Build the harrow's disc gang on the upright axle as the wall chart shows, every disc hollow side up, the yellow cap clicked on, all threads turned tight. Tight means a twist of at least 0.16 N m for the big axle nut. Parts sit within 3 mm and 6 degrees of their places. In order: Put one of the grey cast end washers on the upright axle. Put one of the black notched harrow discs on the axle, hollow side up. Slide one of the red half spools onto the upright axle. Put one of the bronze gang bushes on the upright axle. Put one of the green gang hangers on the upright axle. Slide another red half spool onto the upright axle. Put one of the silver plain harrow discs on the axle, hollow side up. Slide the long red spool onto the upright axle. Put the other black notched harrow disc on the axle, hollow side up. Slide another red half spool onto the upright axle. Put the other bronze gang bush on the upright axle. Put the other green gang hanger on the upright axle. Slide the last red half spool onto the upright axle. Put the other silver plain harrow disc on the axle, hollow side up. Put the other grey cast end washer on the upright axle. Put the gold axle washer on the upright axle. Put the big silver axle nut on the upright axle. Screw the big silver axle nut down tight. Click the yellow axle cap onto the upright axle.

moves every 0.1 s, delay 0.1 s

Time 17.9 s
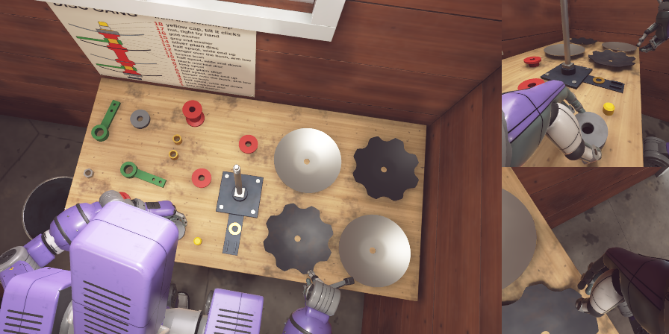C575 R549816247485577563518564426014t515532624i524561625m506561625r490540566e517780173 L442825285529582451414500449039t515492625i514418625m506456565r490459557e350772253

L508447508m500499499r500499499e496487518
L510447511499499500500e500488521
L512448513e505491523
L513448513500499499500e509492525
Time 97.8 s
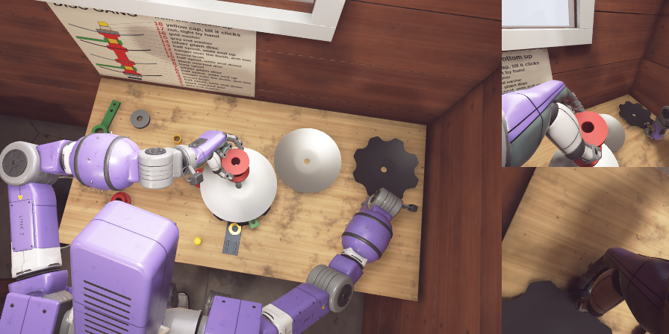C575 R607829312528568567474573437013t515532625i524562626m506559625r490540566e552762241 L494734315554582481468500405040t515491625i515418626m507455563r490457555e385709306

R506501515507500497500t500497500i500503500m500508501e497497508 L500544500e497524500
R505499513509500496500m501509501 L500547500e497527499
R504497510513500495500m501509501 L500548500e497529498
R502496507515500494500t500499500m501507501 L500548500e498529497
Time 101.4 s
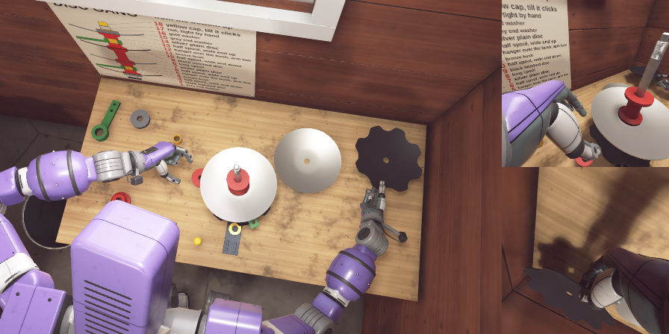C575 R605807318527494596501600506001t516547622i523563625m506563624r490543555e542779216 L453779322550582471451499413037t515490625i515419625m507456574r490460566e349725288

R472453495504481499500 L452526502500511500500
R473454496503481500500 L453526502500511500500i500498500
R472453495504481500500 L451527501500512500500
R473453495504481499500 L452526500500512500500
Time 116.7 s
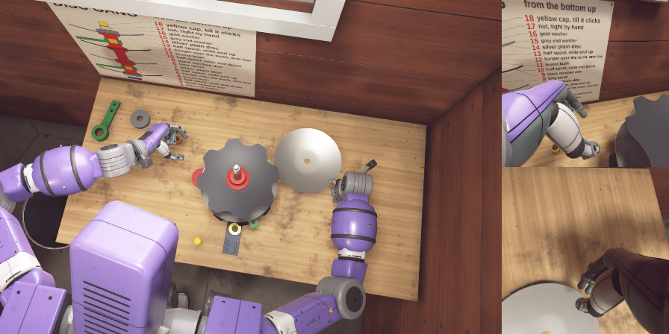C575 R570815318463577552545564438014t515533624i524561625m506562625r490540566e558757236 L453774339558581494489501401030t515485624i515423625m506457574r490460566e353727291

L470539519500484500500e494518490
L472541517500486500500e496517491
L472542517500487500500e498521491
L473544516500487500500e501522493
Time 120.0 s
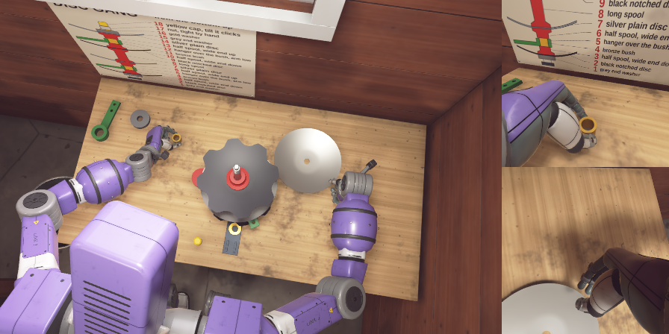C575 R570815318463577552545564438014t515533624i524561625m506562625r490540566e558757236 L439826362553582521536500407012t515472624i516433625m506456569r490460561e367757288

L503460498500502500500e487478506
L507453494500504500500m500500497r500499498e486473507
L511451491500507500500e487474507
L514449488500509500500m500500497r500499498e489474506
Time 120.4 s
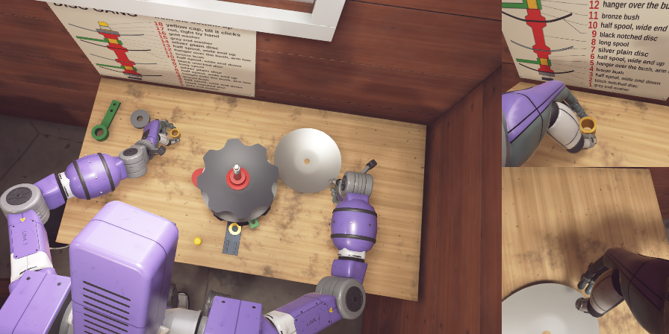C575 R570815318463577552545564438014t515533624i524561625m506562625r490540566e558757236 L442809360554582519532500405012t515472624i515433625m506456566r490459558e363750289

L516451487499509500500e492474506
L517451487499510500500e494474506
L517451486500510500500m500499499r500498499e495475506
L517449486500510500500e497474506
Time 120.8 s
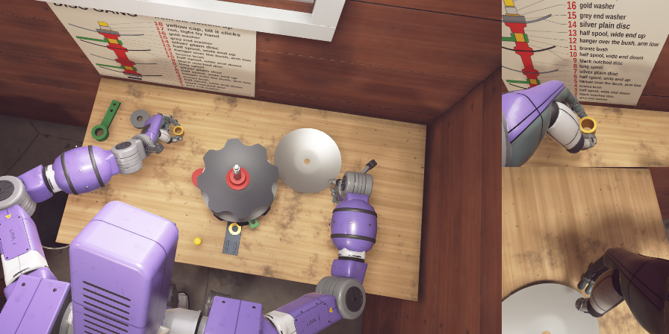C575 R570815318463577552545564438014t515533624i524561625m506562625r490540566e558757236 L449788354556582511519500402012t515472624i515433625m506456563r490459556e359739292

L517450486499510500500e499475506
L517451486500510500500e501475506
L517451486500510500500e503475506
L517451487500510500500e505474506
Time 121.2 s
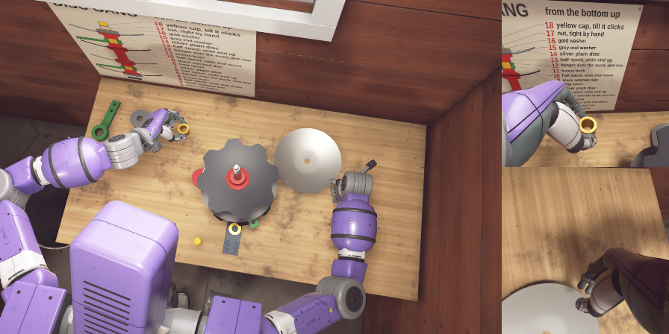C575 R570815318463577552545564438014t515533624i524561625m506562625r490540566e558757236 L457764347557582502502500400013t515472624i515433625m506455563r490457556e359725295

L517450487500510500500
L518451486499510500500
L519455485499510500500
L523460481500510500500
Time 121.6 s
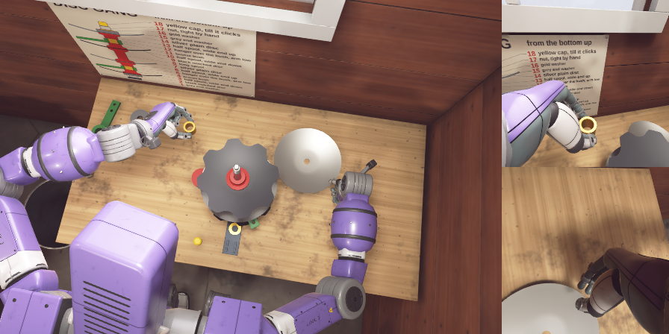C575 R570815318463577552545564438014t515533624i524561625m506562625r490540566e558757236 L464745341557582494489500401013t515472624i515433625m506455563r490457556e361718297

L526469478500509500500e515483507
L529481475500507499500e520487508
L530491474500506500500e520491508
L530499475500505500500e521495508
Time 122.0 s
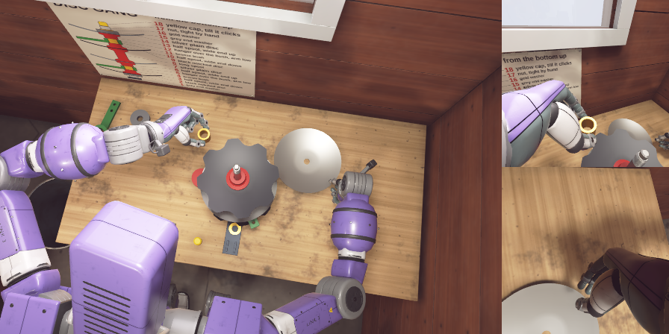C575 R570815318463577552545564438014t515533624i524561625m506562625r490540566e558757236 L476734331556582487477500403013t515472624i515433625m506455563r490457556e368710300

L529503475500505500500
L528505475500505500500
L526505477500504499500
L521503482500503499500
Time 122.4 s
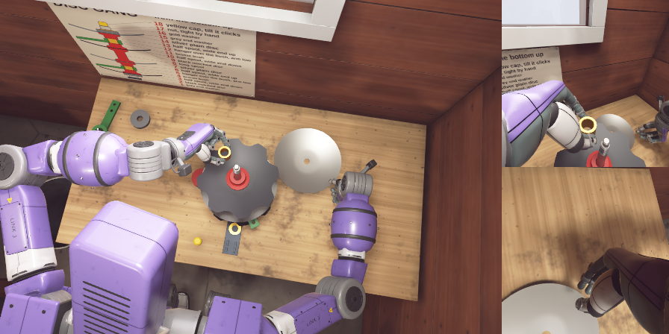C575 R570815318463577552545564438014t515533624i524561625m506562625r490540566e558757236 L488735320554582483470500405013t515472624i515433625m506455563r490457556e378709304

L515502487500502500500
L508501494
hold
hold
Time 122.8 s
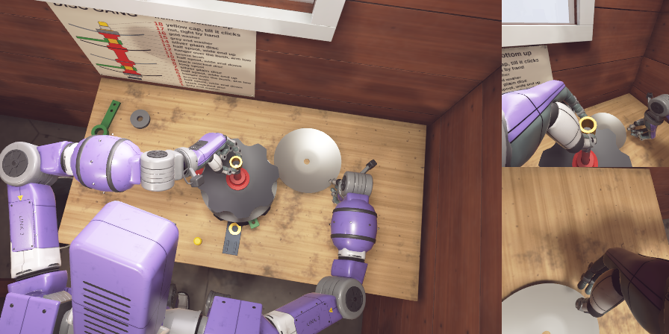C575 R570815318463577552545564438014t515533624i524561625m506562625r490540566e558757236 L494736315554582482468500405013t515472624i515433625m506455563r490457556e385710305

L499500500
hold
L500503499498500502500
L500507498496500504500
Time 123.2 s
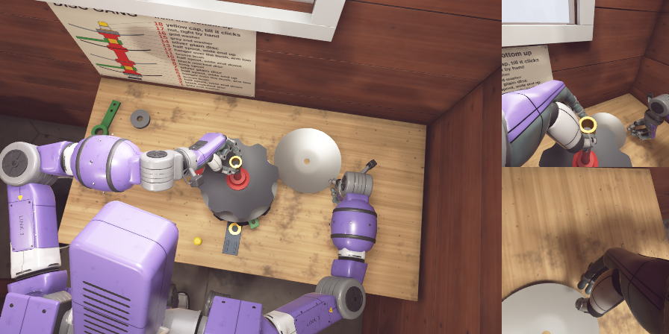C575 R570815318463577552545564438014t515533624i524561625m506562625r490540566e558757236 L494736315554582482468500405013t515472624i515433625m506455563r490457556e385710305

L500511498
L500514499e499503500
L500516500
L500517500
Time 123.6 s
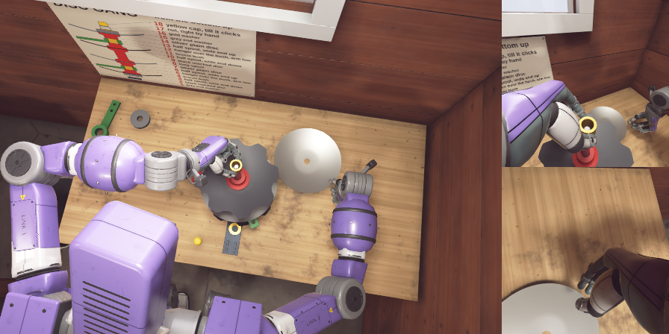C575 R570815318463577552545564438014t515533624i524561625m506562625r490540566e558757236 L494741315551583479468496405013t515472624i515433625m506455563r490457556e386710306

L500523500
L500528499
L500532499
L499533499
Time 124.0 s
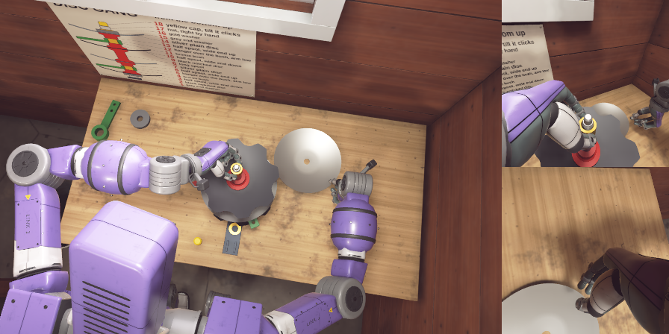C575 R570815318463577552545564438014t515533624i524561625m506562625r490540566e557757236 L494754315551583479468496405013t515472624i515433625m506455563r490457556e385719306

L500527499e499513500
L500520499
L500513499
L500509499t501489497i501511497
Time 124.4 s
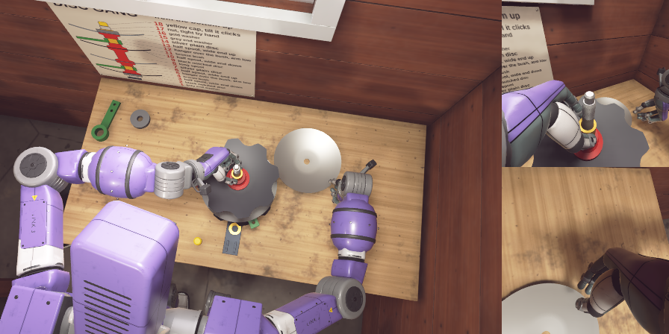C575 R570815318463577552545564438014t515533624i524561625m506562625r490540566e558757236 L494763315551583479468496405012t515472624i515433625m506455563r490457556e385724306

L499507500t500496499i500504499
Lt500501500i500499500
L500501500t500502500
Lt500502500i500499500
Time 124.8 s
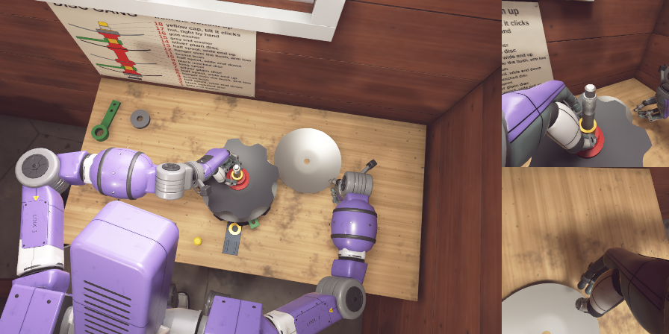C575 R570815318463577552545564438014t515533624i524561625m506562625r490540566e558757236 L493765315551583479468496405014t515473624i515431625m506455563r490457556e385725305

L500500500t500502500i500498500
Lt500507500i500494500m500500502r500501502
Lt500510500i500491500m500501506r500501505
Li500493500r500503506
Li500497500m500500506r500502507
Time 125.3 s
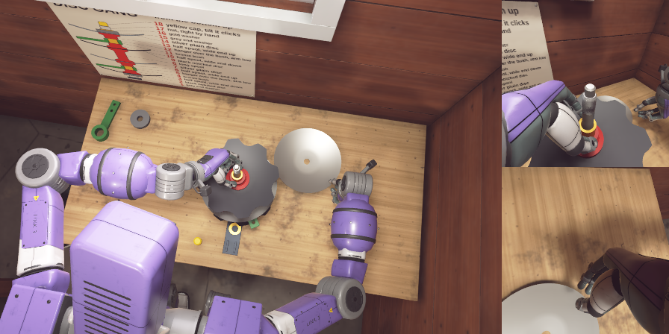C575 R570815318463577552545564438014t515533624i524561625m506562625r490540566e558757236 L493765315551583479468496405023t515479624i515425625m506456565r490458558e385725305

Lm500500506r500501505
Lt500501500i500499500
Lt500506501i501493501m499500512
Lt500516501i504482501m499492530r500500501
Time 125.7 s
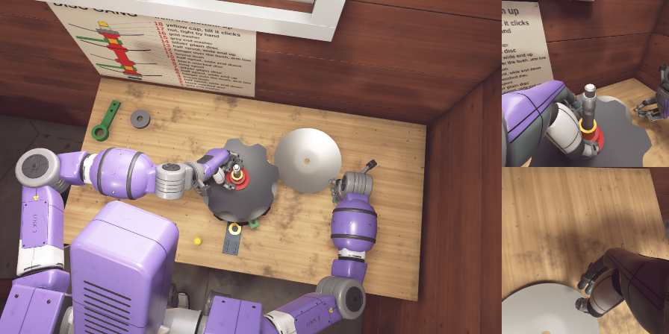C575 R570815318463577552545564438014t515533624i524561625m506562625r490540566e558757236 L493765315551583479468496405030t515484624i515422625m506456573r490460565e385725305

Lt500523500i506480501m499466548
Lt500522498i506480498m500445541
Li504490498m501449523r500500501
Li503494498m501463506
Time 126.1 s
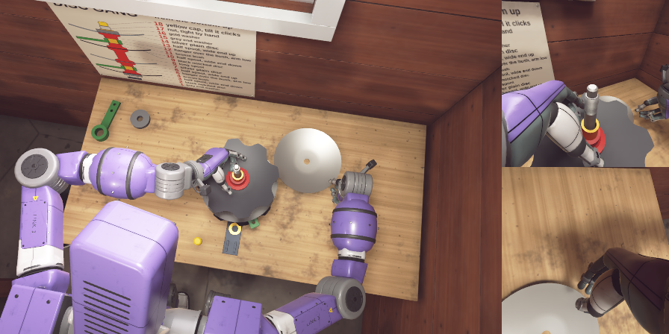C575 R570815318463577552545564438014t515533624i524561625m506562625r490540566e558757236 L493765315551583479468496405075t515506625i521400626m505431619r490460565e385725305

Lm501484500
hold
L497497501
L492491503
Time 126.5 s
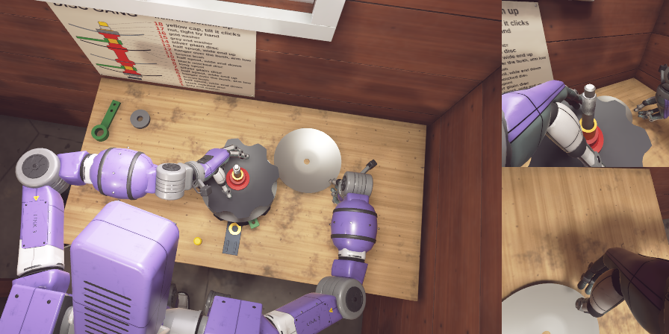C575 R570815318463577552545564438014t515533624i524561625m506562625r490540566e558757236 L493765315551583479468496405096t515512623i524394624m506394626r490460566e385725305

L483484507t500492501i500509501m500505500
L474478511t500489501i500515501m500511500
L466478515t500487501i500515501m500511500e467483491
L458483518500499500500t500490500i500506500m500511500e460486486
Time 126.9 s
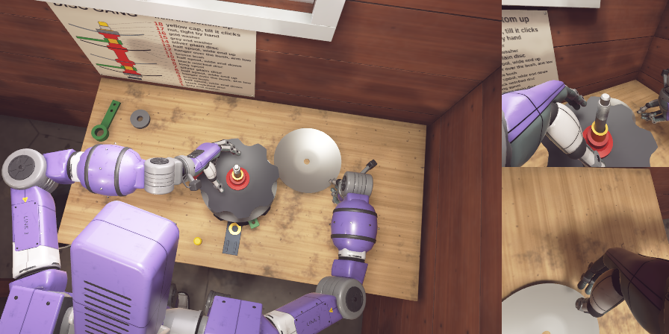C575 R570815318463577552545564438014t515533624i524561625m506562625r490540566e558757236 L485757318551583479468496405085t515503624i523406625m506401626r490460566e374719303

L452491522500497500500t500495500i500504500m500505500e456494481
L452501524500495500500t500497500m500505500e461500480
L453508525500494500500t500497500i500501500m500501500e464503479
L452511525501493499500t500491500i500503500m500503499r500500499e466505477
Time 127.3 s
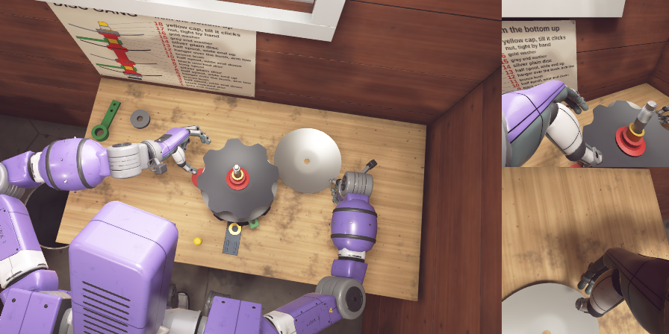C575 R570815318463577552545564438014t515533624i524561625m506562625r490540566e558757236 L467754327552583482472496404071t515496624i523411625m506408626r490460566e360718297

L452510525501493499500t500499500i500501500m500500499r500501500e470503477
L451511526501493500500m500502500
L453510525501493500500t500504500i500499500
L454510524501493499500
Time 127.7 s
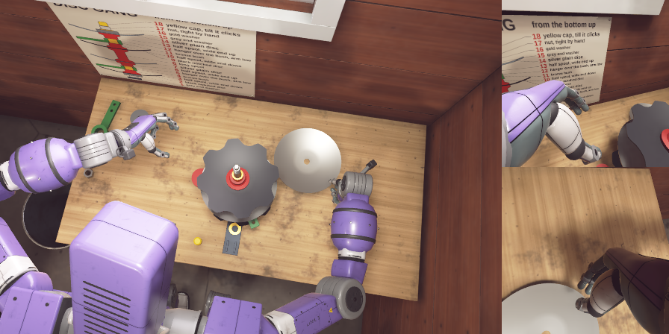C575 R570815318463577552545564438014t515533624i524561625m506562625r490540566e558757236 L446759338555583488482498402066t515493624i523413625m506410625r490460566e347720286

L453510525501493500500r500499500
L452511526501493500500
L453511525501493500500e487499484
L452514523501493500500e490499487
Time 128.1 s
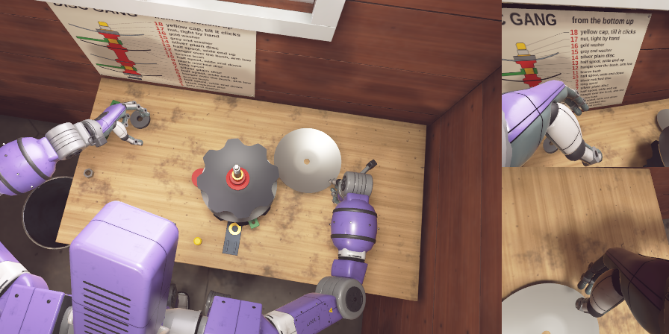C575 R570815318463577552545564438014t515533624i524561625m506562625r490540566e558757236 L422764350556583496494499400067t515494624i523412625m506411625r490460566e337721276

L452517522501493500500e490502486
L453521519501494500500e492504488
L454524517501494500500
L456528514501495500500
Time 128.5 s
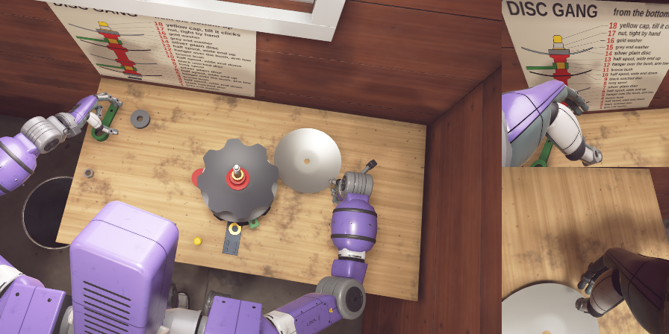C575 R570815318463577552545564438014t515533624i524561625m506562625r490540566e558757236 L404771359557582502502501400067t515494624i523412625m506411625r490459566e335722272

L457531512501496500500
L459534509501496500500
L460537506501497500500
L462540503500498500500
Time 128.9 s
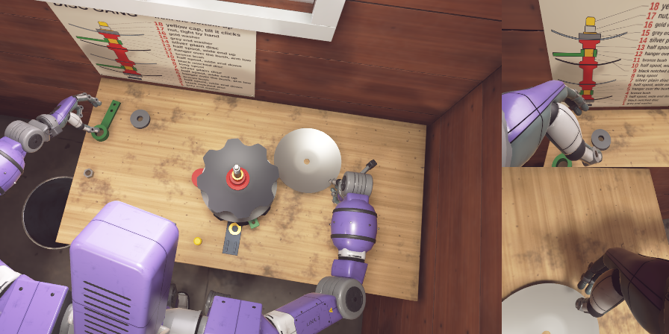C575 R570815318463577552545564438014t515533624i524561625m506562625r490540566e558757236 L383786364557582507509502400067t515494624i523412625m506411625r490459566e333728269

L464541502500498500500
L464542501501498500500
L466540501501498500500
L469537501501498501500
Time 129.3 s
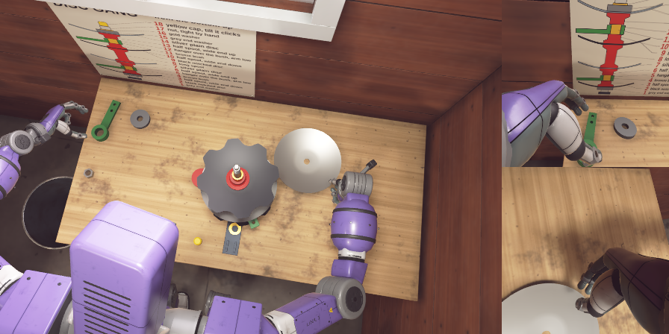C575 R570815318463577552545564438014t515533624i524561625m506562625r490540566e558757236 L369802365557582509512502401067t515494624i523412625m506411625r490459566e335735269

L474530501
L482521500500499500500
L489513500500499500500
L496506500
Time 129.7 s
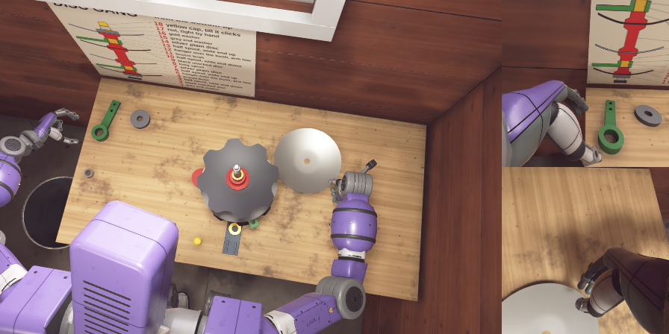C575 R570815318463577552545564438014t515533624i524561625m506562625r490540566e558757236 L357815365557582510514502401067t515494624i523412625m506411625r490459566e340746270

hold
hold
hold
L508503502
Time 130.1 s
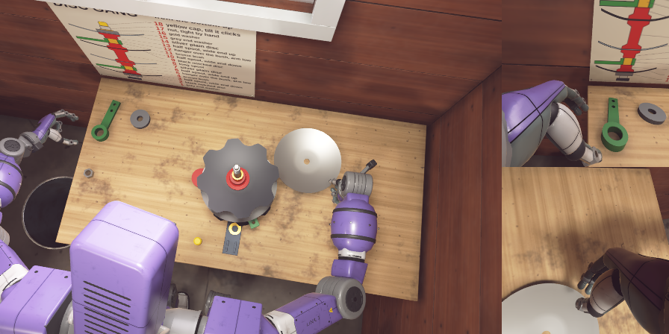C575 R570815318463577552545564438014t515533624i524561625m506562625r490540566e558757236 L356817365556582510514503401067t515494624i523412625m506411625r490459566e341747271

L517507504
L525512505e508503507
L529515506500499501500
L525519505
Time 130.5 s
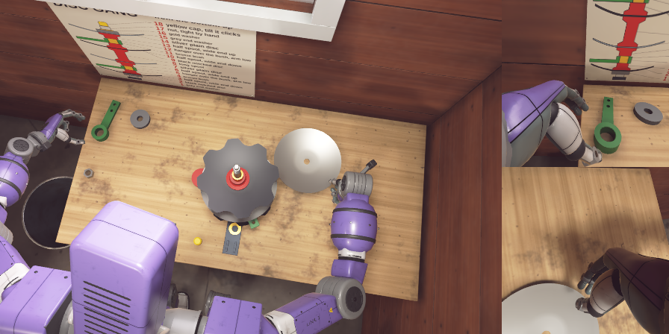C575 R570815318463577552545564438014t515533624i524561625m506562625r490540566e558757236 L363820367556582510514503401067t515494624i523412625m506411625r490459566e343748272

L518520503t500498500i500503500m500503500
L510518502t500495500i500506500m500505500
L506515501m500505500
L503510500t500496500i500505500m500505500
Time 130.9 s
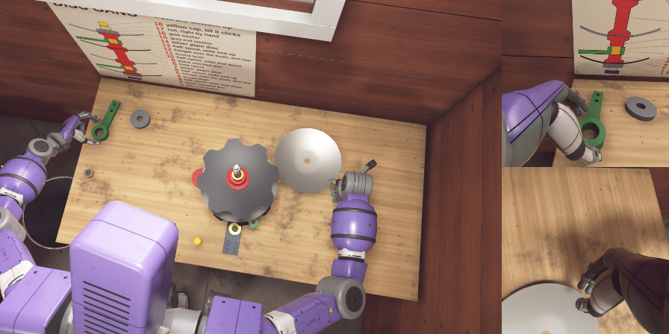C575 R570815318463577552545564438014t515533624i524561625m506562625r490540566e558757236 L371828369556582511515503401063t515493624i523415625m506414625r490459566e348753275

Lt500496500i500505500m500505500
Lt500496500i500505500m500505500
Lt500496500i500505500m500505500
Lt500501500i500505500m500505500
